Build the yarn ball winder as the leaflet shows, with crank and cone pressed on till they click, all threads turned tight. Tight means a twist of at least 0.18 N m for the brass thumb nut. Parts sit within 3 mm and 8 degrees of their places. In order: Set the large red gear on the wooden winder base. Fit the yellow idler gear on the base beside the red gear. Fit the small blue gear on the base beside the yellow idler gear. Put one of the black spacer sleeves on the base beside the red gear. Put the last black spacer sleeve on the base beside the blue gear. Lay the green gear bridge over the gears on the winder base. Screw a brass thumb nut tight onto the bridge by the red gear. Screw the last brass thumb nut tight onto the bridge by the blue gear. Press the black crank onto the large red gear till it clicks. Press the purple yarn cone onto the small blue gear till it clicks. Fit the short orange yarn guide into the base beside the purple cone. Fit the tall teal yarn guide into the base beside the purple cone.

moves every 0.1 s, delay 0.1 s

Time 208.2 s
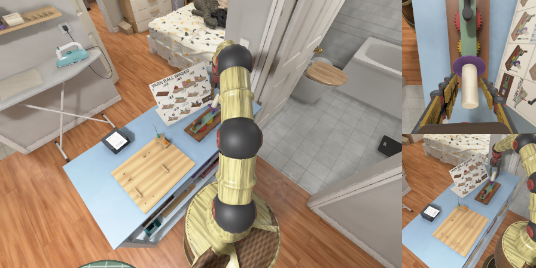C557 R528701449501600500425501566053e527578358

R500495499
R500484499
R500471499500500500490
R500456498
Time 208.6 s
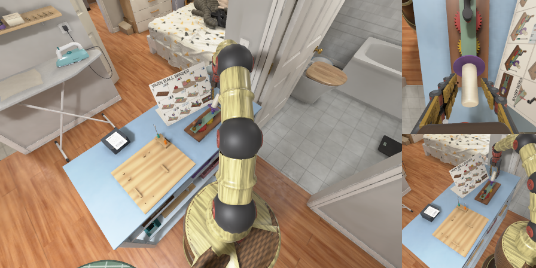C557 R528699449501600500425501566053e527577357

R498449496500501500500
R487451489500508500500
R474464479499515500500
R463484471499520500500
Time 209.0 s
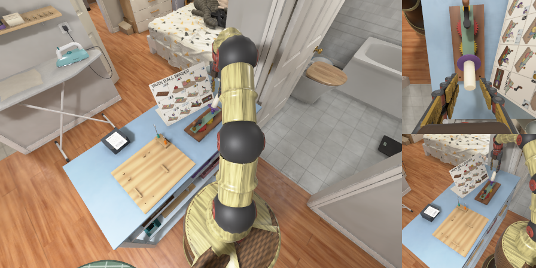C557 R524678446501600500430501572043e525565349

R458501467500522500500
R457513465500523500500
R458515466500524501500
R459517466499524501500
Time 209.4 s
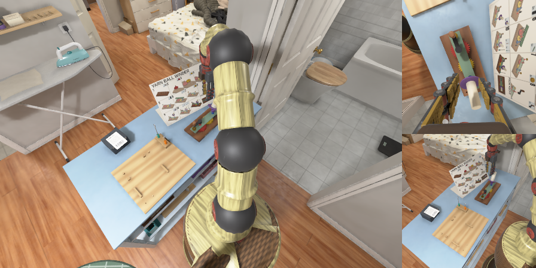C556 R510679436501600500453500588043e519560343

R459516466500524501500
R457516466500523500500
R457516466500523500500
R457516466500524501500
